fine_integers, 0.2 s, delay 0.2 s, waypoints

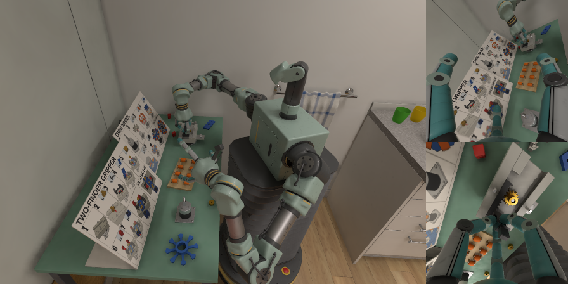R 351 -418 913, -6 -2 -100, -94 34 5, 11, tips 0 -10 145, 12 7 146, -14 8 146. L 416 33 1121, 23 -95 -23, -97 -20 -14, 142, tips 0 82 147, 71 -41 147, -71 -41 147. Base. Camera 546 669 1711, -24 -74 -62, -96 29 3
35124,-41833,91258,17687,-25226,-326,1055,0,-1005,14548,1214,699,14615,-1376,771,14596,41604,3339,112112,15062,-13692,13263,14210,0,8200,14657,7110,-4104,14652,-7110,-4103,14653,0,0,0

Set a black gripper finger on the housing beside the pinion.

34933,-41774,90658,17789,-25388,102,0,0,-529,14260,0,270,14010,-180,383,13992,41609,3290,112117,15051,-13687,13277,14210,0,8202,14656,7111,-4105,14652,-7111,-4104,14652,-15,11,1
